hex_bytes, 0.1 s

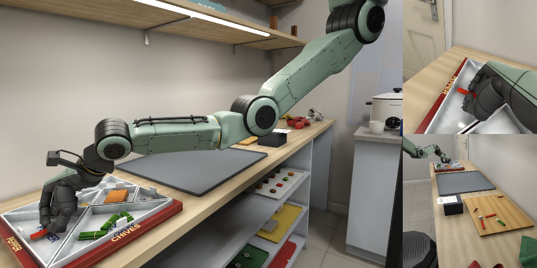R -353 308 477, -27 91 -31, -76 -1 65, 1, tips 22 41 129, 24 68 130, 8 53 78, -13 50 70. Base. Camera 333, -1 21 98, 100 4 0

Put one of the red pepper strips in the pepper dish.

8068007F6800800800FDD7FF7EE805800800800800800800800800800800800800
